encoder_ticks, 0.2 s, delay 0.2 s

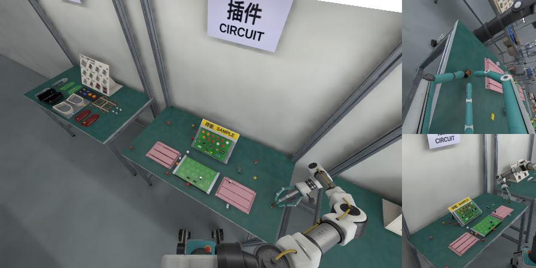R joints 70 71 -104 59 144 -96 -78, 328 -487 795, -32 76 -56, 69 60 41, 29, tips 0 -20 199, 18 11 199, -18 10 199. Torso joints 368. Base. Camera 74 -13 1883, 58 1 -81, 0 -100 -1
2842,2851,865,2721,3684,956,1161,29,0,-20,199,18,11,199,-18,10,199,368,0,0,2048

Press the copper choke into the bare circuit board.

2831,2843,866,2712,3685,954,1148,29,0,-21,199,18,11,199,-18,10,199,368,0,0,2048
